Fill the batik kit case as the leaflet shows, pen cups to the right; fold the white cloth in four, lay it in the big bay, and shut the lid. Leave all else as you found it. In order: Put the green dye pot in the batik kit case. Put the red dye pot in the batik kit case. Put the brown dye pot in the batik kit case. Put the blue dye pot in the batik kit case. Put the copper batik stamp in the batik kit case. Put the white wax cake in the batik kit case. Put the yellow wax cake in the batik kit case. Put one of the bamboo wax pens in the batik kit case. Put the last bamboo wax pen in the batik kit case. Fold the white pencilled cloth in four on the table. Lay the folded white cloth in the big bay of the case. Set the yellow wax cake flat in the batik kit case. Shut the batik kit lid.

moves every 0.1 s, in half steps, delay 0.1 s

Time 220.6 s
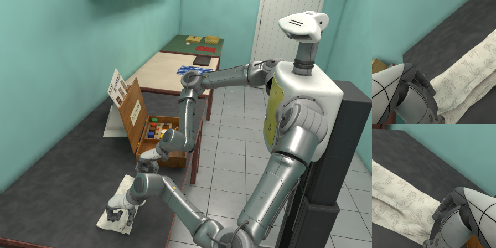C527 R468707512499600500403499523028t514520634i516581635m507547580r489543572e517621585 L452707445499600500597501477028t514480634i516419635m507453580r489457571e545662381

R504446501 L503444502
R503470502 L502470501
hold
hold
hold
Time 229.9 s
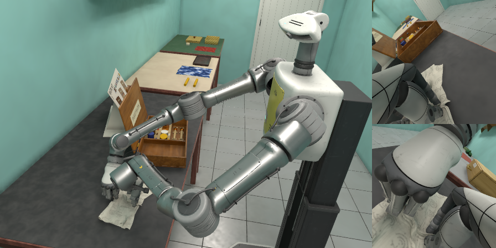C527 R438716482500600500483500401002t515527633i520542631m507547574r489544566e514629534 L460715478495600501483500401000t516465634i519449634m507453572r489456564e517645395

Rt503529491m500500497r500501497 Lt504469488m500499497
Rt503528491m500500497r500501497 Lt504469488i506528485r500499499
Rt503528491m500501497 Lt504469488r500499499
Rt503528491r500501498 Lt504469488m500499499
Rt503528491m500501498 Lt504468488
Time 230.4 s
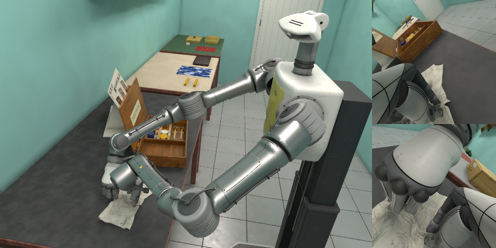C527 R438716482500600500483500401001t515528633i520544631m507548569r489545561e514629534 L460715478495600501483500401000t516465634i519449634m507452568r489454560e517645395

Rt503528491m500501499r500502499 Lt504468488
Rt503528491 Lt504468488
Rt503528491 Lt504468488
Rt503528491 Lt504468488
Rt503528491 Lt504468488
R506488502t503528491 L503494500t504468488
R506476502t503528491e490486545 L503482500t504468488
R508458503t503528491e485474562 L502462501t504468487
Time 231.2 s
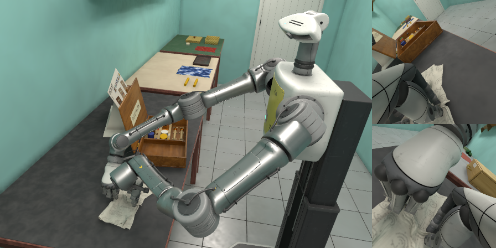C527 R438715482500600500483500401002t515529633i520544631m507549568r489547560e513628539 L461714478495600501483500401000t516464635i519448634m507451567r489454560e517645394

R509442505t503528491e486466557 L503444502t504468487
R509444505t503528491e489468534 L503446502t504468487
R508460503t503528491 L504460501t504468487
R504478501t503528491 L502478501t504468487
R504490501t503528491 Lt504468487
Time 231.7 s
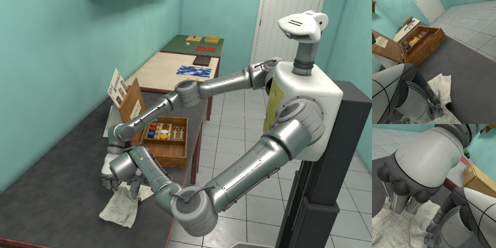C527 R439704482500600500483500401002t515529634i520544631m507549568r489547560e510620550 L461704478495600501483500401000t516464635i519448634m507451567r489454560e516640391

Rt503528491 Lt504468487
Rt503528491 L503498502t504468487
Rt503528491 Lt504468487
Rt503528491 Lt504468487
Rt503528491 Lt504468487
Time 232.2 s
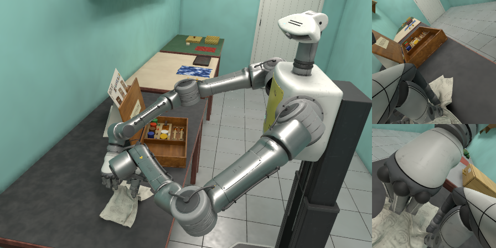C527 R439703482500600500483500401002t515529634i520544631m507549568r489547560e510620550 L461703478495600501483500401000t516464635i519448634m507451567r489454560e515640391

R503492502t503528491 L502494501t504468487
R505480504t503528491 L503482502t504468487
R506462505t503528491 L506462505t504468487
R508438509t503528491 L511438509t504468487
R512424517500498500500t503528491 L516424518500498500500t504468487e485466493
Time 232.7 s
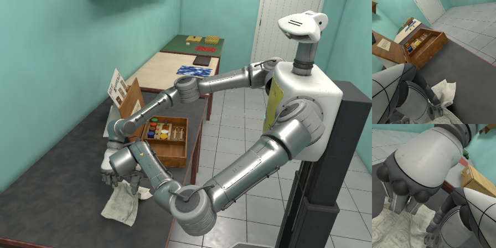C527 R439698482500600500483500401002t515529634i520544631m507549568r489547560e509617553 L461697479495600501483500401000t516464635i519448635m507451567r489454560e515638390

R519418528500494500500t503528491 L524420531500496500500t504468487
R529424538500492500500t503528491e500448561 L531426542500494500500t504468487
R537434550498492499500t503528491 L541438552498492499500t504468487
R546452561498492499500t503528491 L548454563498492499500t504468487
R554476567496492499500t503528491 L554478570500492500500t504468487
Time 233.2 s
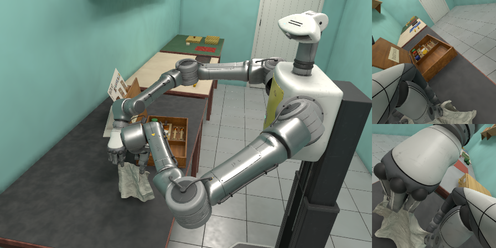C527 R445678492499600500488500401002t515529634i520544632m507549568r489547560e509603571 L469678489495600500488499401000t516464635i519448635m507451567r489454560e511631389

R559500571493492499500t503528491e529502583 L559498571497492500500t504468487
R560516570493492499500t503528491 L559512571497494500500t504468487
R558526568493494499500t503528491 L557522570497494500500t504468487
R555532569493494499500t503528491 L555528569497494500500t504468487
R550532572491494498500t503528491 L551528571497496500500t504468487
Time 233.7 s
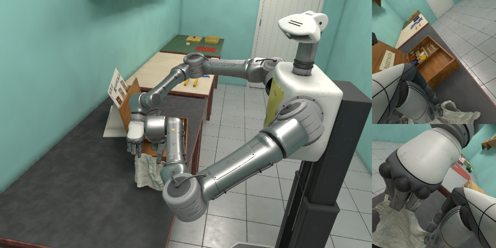C527 R462681512498600493495493400002t515529634i520544632m507549568r489547560e520603599 L485681510495600496496496400000t516464635i519448634m507451567r489454560e509640403

R545532576491496498500t503528491e544530560 L546530574497496500500t504468487
R537530580491496498500t503528491e542528550 L539528576497496500500t504468487
R526528584491496498500t503528491e544530547 L530524582497498500500t504468487
R518524588493498499500t503528491 L520520584496498502500t504468487
R509522589493500499500t503528491 L514520587496498502500t504468487
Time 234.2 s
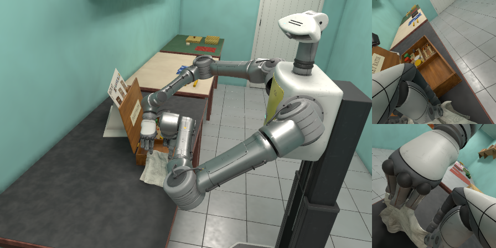C527 R470688531499599485498485401002t515529634i520544632m507549568r489547560e530608612 L494688529495600493498493400000t516464635i519448634m507451567r489454560e509646420

R504518589493500499500t503528491 L508518587497500500500t504468487
R503518591493500499500t503528491e533526523 L504516586497500500500t504468487
R501520590t503528491e525520517 L504516586499500502500t504468487
R502520588497500500500t503528491e519518512 L504518586t504468487
R502522585t503528491 L502520585t504468487
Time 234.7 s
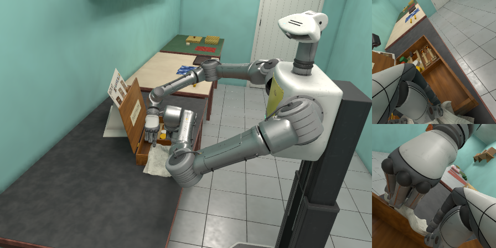C527 R471694555499598480498480402002t515529634i520544632m507549568r489547560e541614621 L495694554495599489498489401000t516464635i519448635m507451567r489454560e509646445

R502524585t503528491 L503522584502500501500t504468487
R503532584t503528491 L504530582t504468487e519480589
R501540580t503528491 L504538579t504468487e511460587
R501544570t503528490 L501540570502500501500t504468487e509450583
R501540557t503528490 L500538556t504468487e515456575
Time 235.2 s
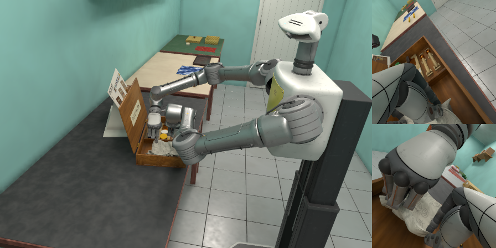C527 R472702577499598478498478402002t515529634i520544632m507549568r489547560e546619624 L496703577495599489498488401000t516464635i519448635m507451567r489454560e513641470

R502532542t503528490 L501530541t504468487e519468563
R502522527t503528491 L502520527t504468487e520480546
R500512516t503528491 L500512513t504468487e515490529
R502506504t503528490 Lt504468487
Rt503528490 Lt504468487
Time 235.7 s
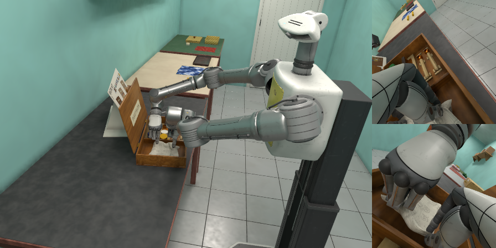C527 R472709587499598479498479402002t515529634i520544632m507549568r489547560e546624621 L496710586495599489498489401000t516464635i519448635m507451567r489454560e517633484

R501498498t503528490 Lt504468487
Rt503528490 L502498497t504468487
Rt503528491 Lt504468487
Rt503528491 Lt504469487
R502496497t502522493i502490494m500499502r500499502 L502496497t503476491i504518491m500501503r500500502
R501492498t500508498i498512502m500499506r500499505 L502494497t500494497i499494500m500502508r500502506e499488507
R501492498t500498500i497527504m500499510r500497509 L501492498t499508499i499485500m500500508r500501508e497480510
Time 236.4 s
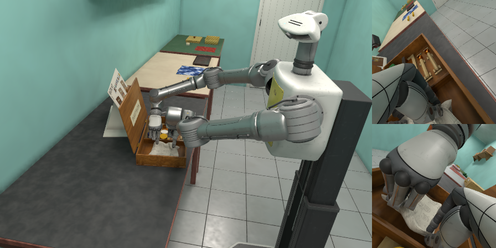C527 R472709587499598479498479402001t515529634i520545632m507549568r489547561e546624621 L495710586495599489498489401000t516464635i518448635m507451568r489454560e517633484

R501492498t499495501i496530503m500501508r500499507 L501490498t498512500i498478501m500501508r500500507e498484509
R504492498t499492502i498523502r500499505 L502490497t497514501i498478500m500500506r500501506e497486508
R504490498i499509500m500500502r500499503 L502490497t499506500i499489500m500501504e497484508
R503488500t500499500i500501500 L501488498t500501500e498482509
R502482501 L503482500i500502500e498482509
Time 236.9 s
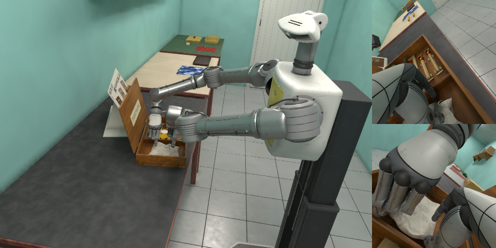C527 R472708587499598479498479402021t514526634i516577635m507548578r489544570e546624622 L495708586495599489498489401021t514475634i516423635m507453580r489456571e515628485

R502470501m500499501 L503470500e495478506
R503456502 L503458502
R503442505 L503442505e489464504
R504430508 L504430508e486442512
R502436507 L503436505e489444511
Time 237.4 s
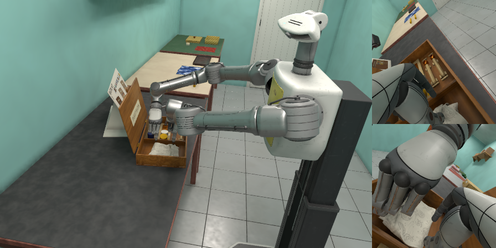C527 R472697589499598479498479402020t515526634i516576635m507547580r489543571e549616627 L496697588495599490499489401020t514474634i516424635m507453580r489456571e510617485

R502452504 L503452502
R502474501 L503472500
R501490498
hold
hold
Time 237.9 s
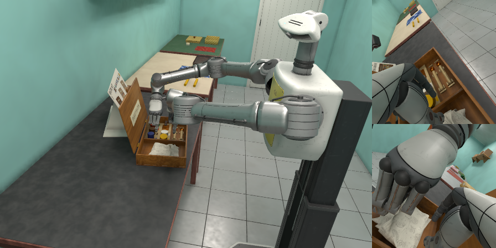C527 R472689590499598479498479402020t515526634i516576635m507547580r489543571e550612628 L496688589495599489498489401020t514474634i516424635m507453580r489456571e509612485

hold
hold
hold
R502498494 L502498494
hold
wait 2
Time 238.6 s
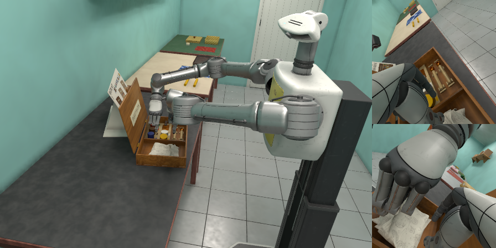C527 R472689589499598479498479402020t515526634i516576635m507547580r489543571e550612628 L495689589495599489498489401020t514474634i516424635m507453580r489456571e509612485

R501484498t501502500i500498500 L504490495
R500468497500504500500t501505500i500496500e496482502 L503480490
R495446494503514500500i500496500 L501470473500498500500
R491430493504526501500 L497466455501496498500
R486428492504532501500t501511497i501489497m500500498r500500498 L493470434503494500500
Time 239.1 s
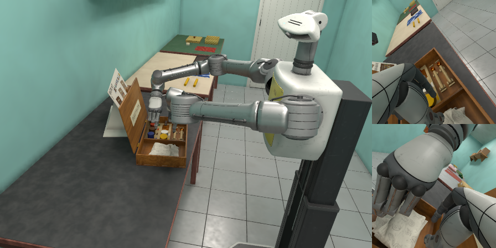C527 R471683589498598480494480402014t515530634i517573635m507547580r489543571e551608630 L495685587495599489499489401020t514474634i516424635m507453580r489456571e506609482

R483436492504536501500t500499500i500499500m500500501r500500501 L492478420501492498500
R481442495506538499500t500506498i501493498m500500499r500500499e517454514 L491486411502490497500e464492419
R480440497504538498500t499495501i499504501m500500502r500500501e513450510 L491490411502490497500
R480438500503538500500i499503501e512452507 L491494411501492496500
R478434503503538500500 L492496410500492497500
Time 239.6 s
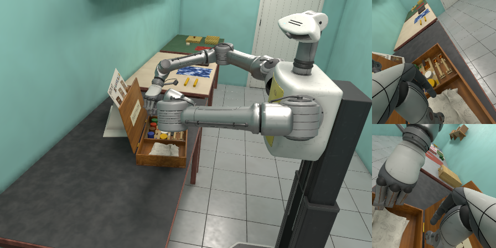C527 R465664589493599487458485411007t516534633i517568634m507547580r489543571e559591636 L492680564497600492507492401020t514474634i516424635m507453580r489456571e495606454

R474430507503538500500 L493496408501490498500
R471426511503538500500 L492494410501492498500
R471426515500538500500 L495494409502492497500
R469426517500538500500 L498492412502492497500
R466432517500538500500e496462492 L502488413501492498500
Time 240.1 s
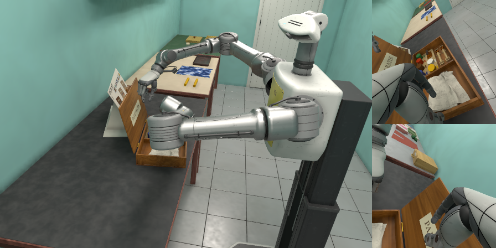C527 R456645592490599491429487431012t515531634i516571635m507547581r489543571e561579636 L490678540499600494515495401020t514474634i516424635m507453580r489456571e493608428

R462438516499538502500e489466489 L505482412503494500500
R461448518499538502500e484474488 L506478414503492500500
R461456515500538503500 L508478412501490498500
R459464514500538503500 L506478414501490498500e520478416
R459472514499538504500 L506478414501492498500
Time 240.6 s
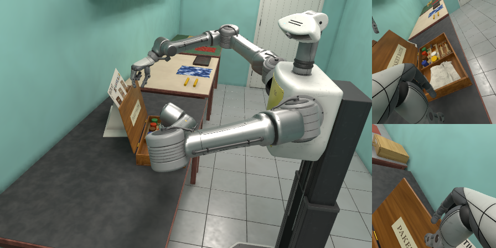C527 R446631597487599494411486457012t515531634i516571635m507547581r489543571e560572634 L491674519499600497523497403020t514474634i516424635m507453580r489456571e496606408

R457476512499538504500 L506480414503492500500
R456482514500538503500 L507484417503490500500
R460488512500536503500 L508492425501492498500
R464496510501532506500 L505500438501494498500
R477510507500522503500 L505508461500496500500
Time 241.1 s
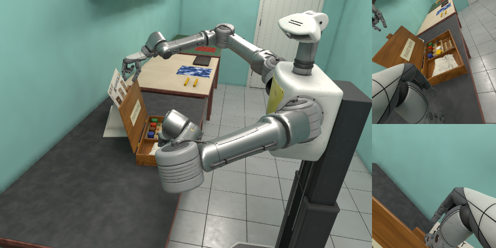C527 R433625602483599498402483494012t515531634i516571635m507547581r489543571e552573630 L493670495500600500531500405020t514474634i516424635m507453580r489456571e506603383

R488516506502512501500 L502510481
R496512502502506501500 L502508494
hold
hold
hold
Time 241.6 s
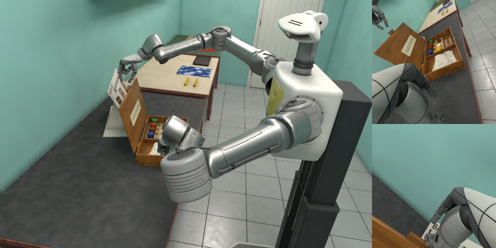C527 R430628603482598500402482502012t515531634i516571635m507547581r489543571e550574629 L493672492500600500532500405020t514474634i516424635m507453580r489456571e508604381

hold
hold
L500500500
hold
hold
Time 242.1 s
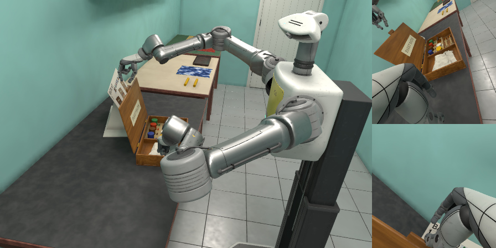C527 R430628603482598500402482502012t515531634i516571635m507547581r489543571e550575629 L493672492500600500532500405020t514474634i516424635m507453580r489456571e508604381

hold
Rt500498501i500502501
Rt498490502i500512502m499500509
Rt496477502i504526502m498515536
Rt495470500i508534499m497542550
Rt495470498i506525498m499561541
Rt497480497i506514498m502543519
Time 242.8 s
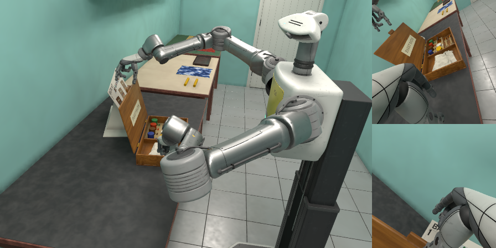C527 R430628603482598500402482502067t511505636i522602637m505573627r489543571e550575629 L493672492500600500532500405020t514474634i516424635m507453580r489456571e508604381

Ri503507499m502524502
Rm502511499
hold
R508498499t501505501i500498500m500494500
R521498499502502501500t501509501i500495500m500488500
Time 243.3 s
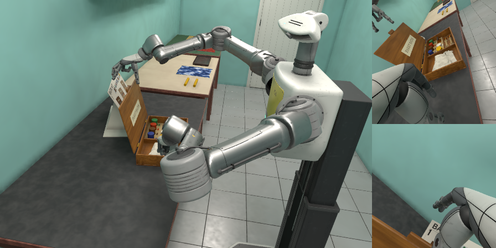C527 R430628603482598500402482502104t509490633i526611635m507612635r489543571e550575629 L493672492500600500532500405020t514474634i516424635m507453580r489456571e508604381

R546498500503504502500t502511500i500493499m500488500 L503498500
R573498501505506504500t502510500i500495499m500490500
R591506500508506503500t502510500m500490500e564496532
R598522501509508502500t502510500i500496499m500489500e563498529 L503498500500498500500
R590546499508508499500t502510500i500493499m500495500
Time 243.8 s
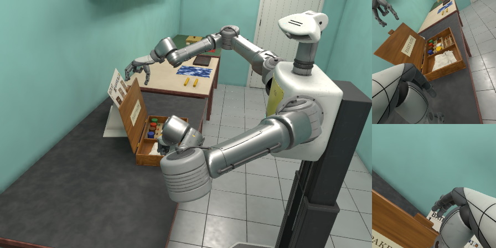C527 R450630604479598507403479507071t512508634i525600636m507591635r489543571e565574637 L493671492500600500533500406020t514474634i516424635m507453580r489456571e508604381

R571574500507506498500t501504500i500490500m500495500
R551594499506504495500t501504500i500490500m500497500
R537602498506502492500t500503500i500495500m500497500
R535602497505502494500t501503500i500495500e492542501
R538600497506502495500t500503500i500498500m500498500
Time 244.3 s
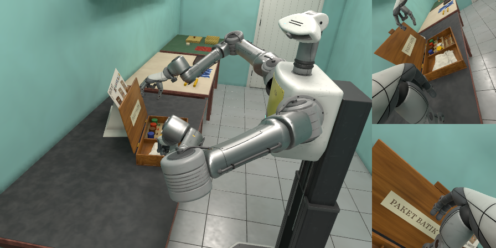C527 R462652604483598514402481509056t513515634i525588635m507586635r489543571e570581640 L492672492500600500533500406020t514474634i516424635m507453580r489456571e508604381

R545596494505504497500t500511499i500494500m500494499r500500498
R551594494505504497500t500501500i500499500m500499500r500501500
R553594493507504498500m500502500r500500501
R553594493r500500501e498550499
R545592494504502498500e500554497
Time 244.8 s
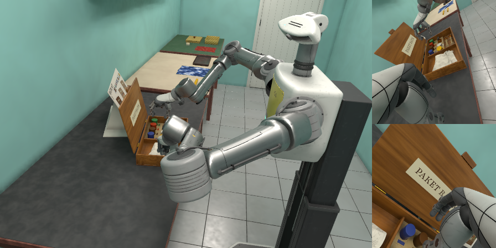C527 R477681603486597520402483512051t513518634i525585635m507585635r489543571e571597641 L493672492500600500533500406020t514474634i516424635m507453580r489456571e508604381

R534588499504502498500t500499500e495556494
R520572500503502500500
R510548500
R504524501
R503508500
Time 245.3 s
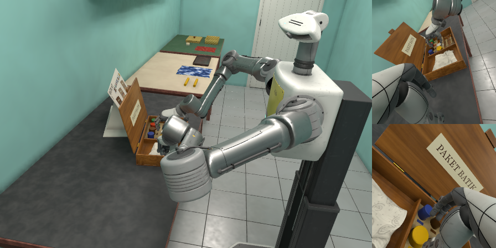C527 R481698604487597522402484512052t513517634i525585635m507585635r489544571e571608640 L493672492500600500533500406020t514474634i516424635m507453580r489456571e508604381

hold
hold
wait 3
R498496499
hold
R501498498
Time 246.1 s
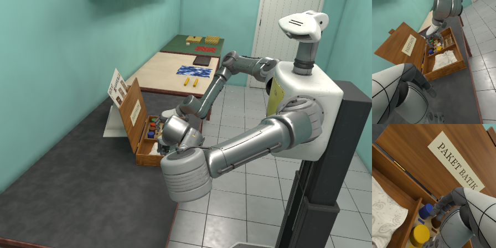C527 R481699604487597522402484512052t513517634i525585635m507585635r489544571e571608640 L493672492500600500533500406020t514474634i516424635m507453580r489456571e508604381

hold
hold
R503510500
R502524501
R499534504
R499538504
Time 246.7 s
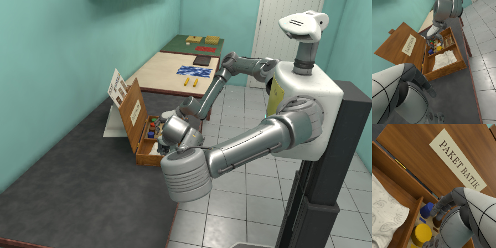C527 R481702604487597522402484512052t513517634i525585635m507585635r489544571e570612639 L493672492500600500533500406020t514474634i516424635m507453580r489456571e508604381

R499534504
R500522503e491516493
R501510498e491506495
R501500498
hold
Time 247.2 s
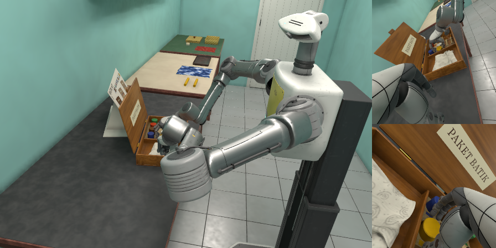C527 R480709605487597522402484512052t513517634i525585635m507585635r489544571e569615638 L493672492500600500533500406020t514474634i516424635m507453580r489456571e508604381

hold
Rt500502500i500498500m500499500
Rt501505500i500495500m500495500
Rt501508500i500492500m500492500
Rt502510500i500490500m500490500
Rt501509500i500495500m500494500
Rt500499500i500499500m500501500
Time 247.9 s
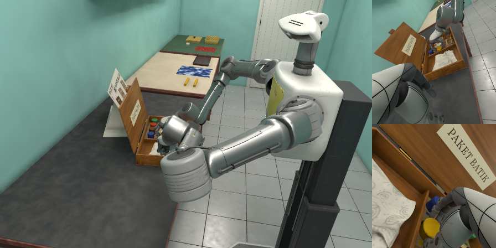C527 R480709605487597522402484512039t514523634i525578636m507578635r489544571e569615638 L493672492500600500533500406020t514474634i516424635m507453580r489456571e508604381

Rt500506499i500497499m500498499r500500499
Rt501512497i499493498m500495498r500500497
Rt501517496i499491498m500492498r500500497
Rt501516496r500500497
Rt501517496i499490498m500492498r500500497
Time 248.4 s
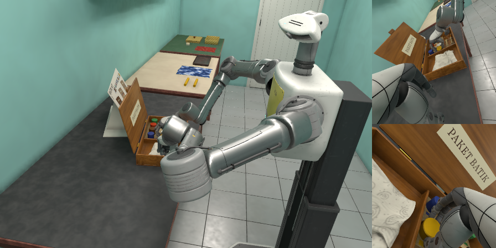C527 R480709605487597522402484512036t514525634i525577635m507577635r489544568e569615638 L493672492500600500533500406020t514474634i516424635m507453580r489456571e508604381

Rt501517496r500500497
Rt501517496r500500497
Rt501517496r500501497
Rt501517496r500501497
Rt501517496r500501497
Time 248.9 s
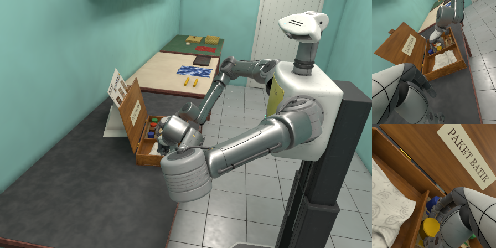C527 R480709605487597522402484512036t514525634i526577635m507577635r489544563e570615638 L493672492500600500533500406020t514474634i516424635m507453580r489456571e508604381

R501496498496500499500t501517496
R502492501490500500500t501517496r500501498
R500488503483500499500t501517496
R502486504476500499500t501517496r500502499
R501486506471500498500t501517496
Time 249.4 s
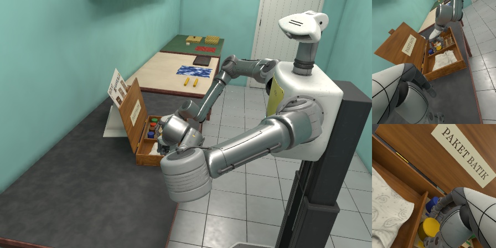C527 R480708605488598512402486514036t514525634i526577635m507576635r489546560e571613639 L493672492500600500533500406020t514474634i516424635m507453580r489456571e508604381

R501488506471500498500t501517496
R500492503480500500500t501517496
R503496500487500500500t501517496
Rt501517496
Rt501517496
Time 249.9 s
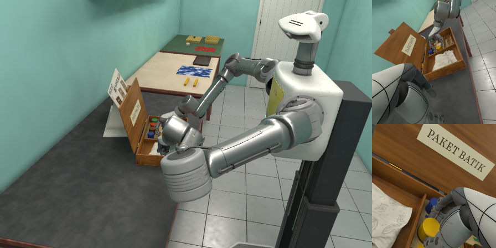C527 R480706606489599493402490516036t514525634i526577635m507576635r489547560e576611641 L493672492500600500533500406020t514474634i516424635m507453580r489456571e508604381

Rt501517496
Rt501517496
Rt501517496
R500498500497500500500t501517496
R500498500494500498500t501517496
R502498501494500498500t501517496
R503498500496500499500t501517496
Rt501517496
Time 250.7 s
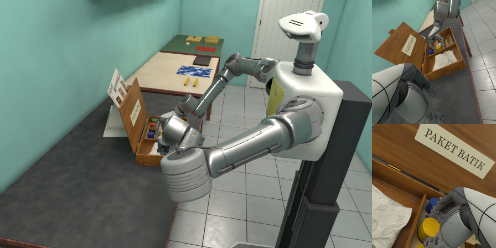C527 R480707606490599489402492517036t514525634i526577635m507576635r489547560e576611641 L493672492500600500533500406020t514474634i516424635m507453580r489456571e508604381

R501498498t502517496
R501504498t502517496
R501512498t502517496
R501514498t502517496
R501512498t502517496
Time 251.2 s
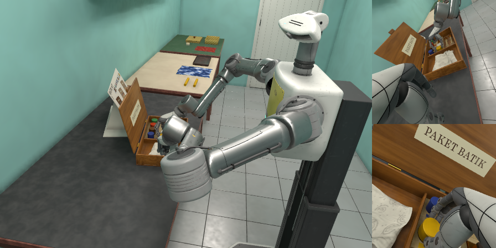C527 R480708606490599489402492517036t514525634i526577635m507576635r489547560e576612641 L493672492500600500533500406020t514474634i516424635m507453580r489456571e508604381

R502506497t502517496
R502500497500500500500t502517496
Rt502517496
Rt502517496
Rt501513498i499493499m500494499
Rt500504500i500498500m500498500
Rt500499500i500501500m500501500
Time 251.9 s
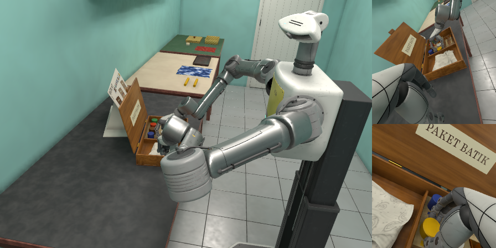C527 R480710606490599489402492517036t514525634i526577635m507577635r489547560e576614640 L493672492500600500533500406020t514474634i516424635m507453580r489456571e508604381

hold
Ri500501500
Rt500500499i500501500m500501500
Rt500498500i500503500m500503500
Rt499495500i500505500m500506500r500499503
